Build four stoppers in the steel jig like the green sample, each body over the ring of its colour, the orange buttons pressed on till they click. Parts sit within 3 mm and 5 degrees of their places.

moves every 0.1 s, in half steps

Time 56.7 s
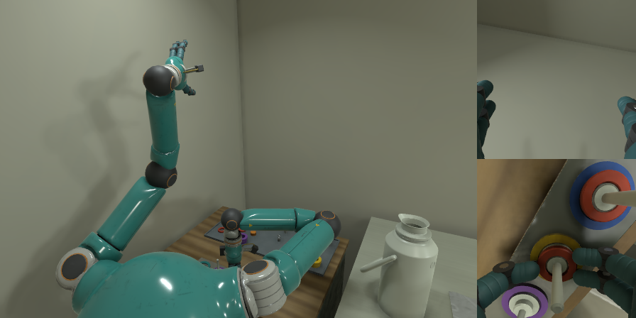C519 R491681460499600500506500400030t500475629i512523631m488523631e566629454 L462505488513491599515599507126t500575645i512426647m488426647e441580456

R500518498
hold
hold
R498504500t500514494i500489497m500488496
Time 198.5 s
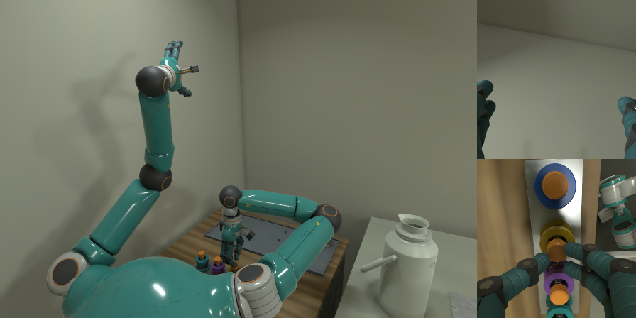C519 R491661460499600500448500415012t500485645i512515646m488514647e563619447 L460505483514491599515599507126t500575645i512426647m488426647e438580452

R500502500t500504500i500495500m500495500
R500504500t500504500i500495500m500495500
R500506500t500504500i500495500m500495500
R500506500t500504500i500495500m500495500
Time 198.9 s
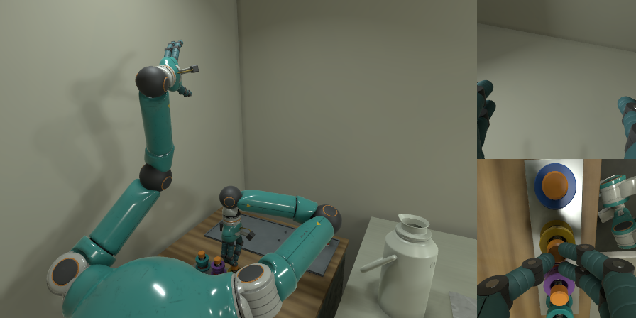C519 R491661460499600500448500415002t500490645i512509647m488508647e564619447 L460505483514491599515599507126t500575645i512426647m488426647e438580452

R498506500t500504500i500495500m500496500
R498512500t500501500i500499500m500499500
R500518500t500505498i500496498m500495498
R502522500t500509496i500493497m500493497
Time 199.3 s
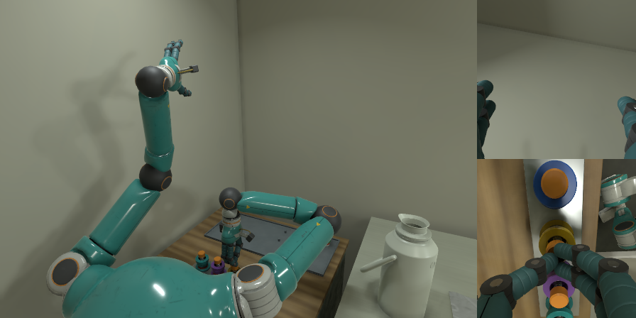C519 R491662460499600501448500415000t500493645i512505646m488505646e564620447 L460505483514491599515599507126t500575645i512426647m488426647e438580452

R502528500t500510496i500492497m500492497
R500530498
R500530498i500496499
hold
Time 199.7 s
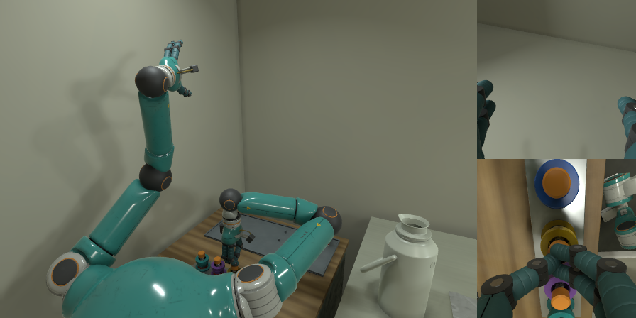C519 R491663461500600502448501415000t500495644i512502644m488501644e564620447 L460505483514491599515599507126t500575645i512426647m488426647e438580452

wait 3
R498532496
hold
R500534496
hold
hold
R498536498
R498526498t500506497i500498499m500497499
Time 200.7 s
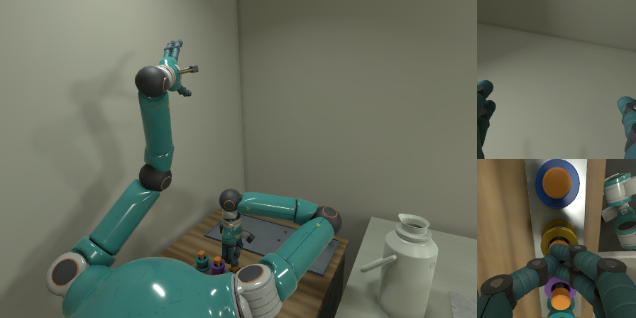C519 R491663461500600502448502415000t500495643i512502644m488501644e564620447 L460505483514491599515599507126t500575645i512426647m488426647e438580452

R500508496t500497500i500506501m500506501
R500498496t500486502i500516502m500516502
R500496498t500482502i500520502m500520502
R500494500i500517502m500518502
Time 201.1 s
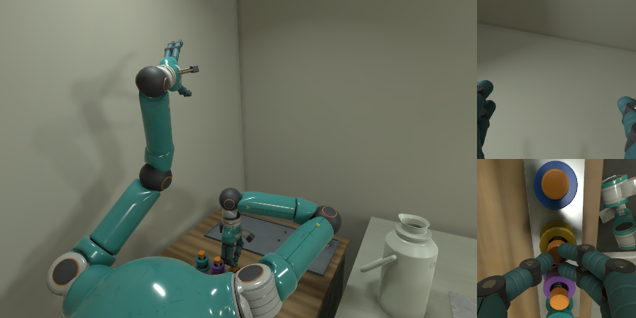C519 R491663460500600500448500414004t500488644i512510645m488509645e563620447 L460505484514491599515599507126t500575645i512426647m488426647e438580452

R500494500m500512501
R500494500m500506500
Ri500501500m500501500
hold
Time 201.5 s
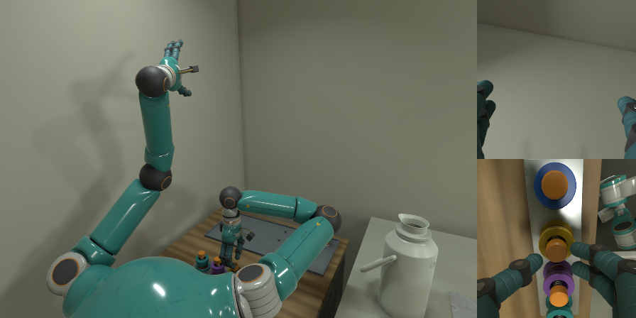C519 R491661460499600500448500415029t500477645i512522646m488523646e563620447 L460505483514491599515599507126t500575645i512426647m488426647e438580452

hold
R500476500
R500448500t500495500i500505500m500504500
R494424492t500492500i500508500m500508500e490446496
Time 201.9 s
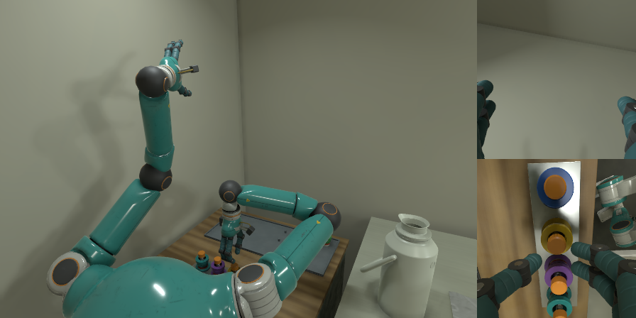C519 R491656460499600500448500415030t500476645i512523646m488523646e563617447 L460505483514491599515599507126t500575645i512426647m488426647e438580452

R490416484e486430492
R489432480e486444494
R491460482t500498500
R494482490
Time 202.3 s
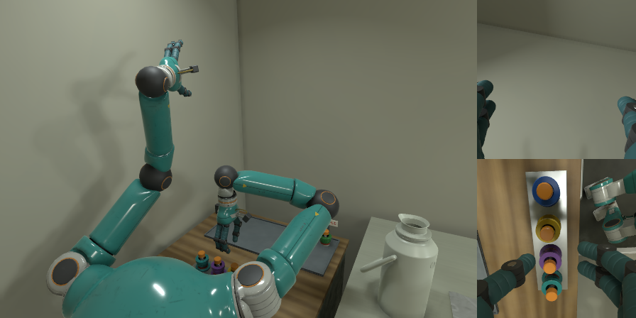C519 R489642456499600500448500414044t500469645i512530646m488530647e560606446 L460505483514491599515599507126t500575645i512426647m488426647e438580452

R498494496
hold
hold
hold
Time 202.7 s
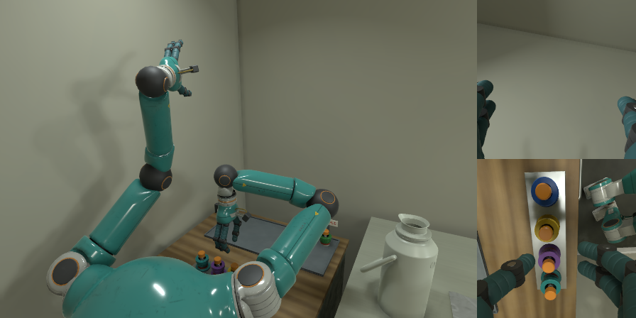C519 R489641456499600500448500414045t500469645i512530646m488530647e560605446 L460505483514491599515599507126t500575645i512426647m488426647e438580452

hold
hold
hold
hold
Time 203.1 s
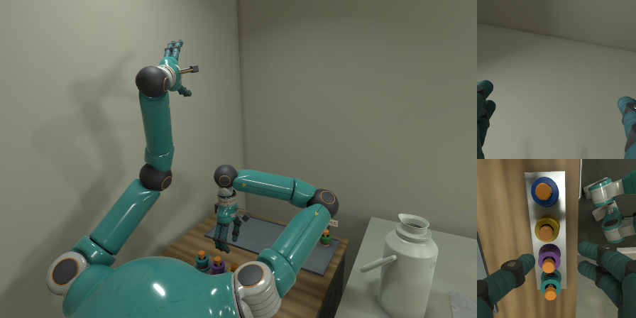C519 R489641456499600500448500414045t500469645i512530646m488530647e560606446 L460505483514491599515599507126t500575645i512426647m488426647e438580452

done
